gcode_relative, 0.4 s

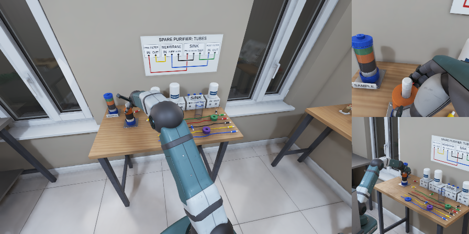R 822 63 117, 34 47 -81, 81 -58 0, 43, tips 15 13 125, 21 71 125, 4 71 126. Base. Camera 16 133 636, 70 -36 -62, -46 -89 0

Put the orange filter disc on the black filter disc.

G91 G1 X0.1 Y0.0 Z-2.5 A0.0 B0.0 C0.0 S29.3
M100 (thumb) -1.0 -19.0 3.0
M100 (index) 0.5 12.0 3.0
M100 (middle) -0.4 7.2 2.1
